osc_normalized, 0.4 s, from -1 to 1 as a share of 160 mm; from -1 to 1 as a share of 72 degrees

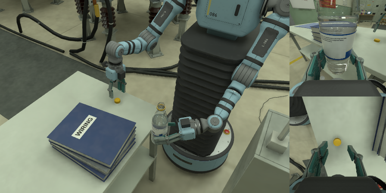R 437 -341 68, 7 -2 -100, 99 -12 7, 59. L 540 -45 58, 56 -80 -21, -82 -58 0, 62. Camera 1038 209 804, -61 -39 -69, -54 84 0

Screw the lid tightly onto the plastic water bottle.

[0.013, -0.008, -0.223, 0.015, 0.053, 0.001, 0.16, 0.000, 0.000, 0.000, 0.000, 0.000, 0.000, 0.17]
